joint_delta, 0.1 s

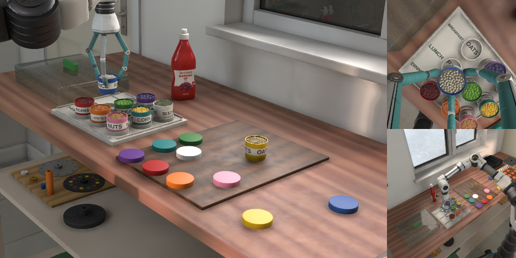R joints -54 127 34 85 -66 67 -31, 548 -374 1047, 0 0 -100, -67 -74 0, 53, tips 0 -32 199, 29 17 199, -29 17 199. Torso joints 458. Base. Camera -1261 -307 1603, 91 -17 -37, -18 -98 2

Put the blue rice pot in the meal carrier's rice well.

R476514473495516457491485t500510498i485492496m514491496 B500500500
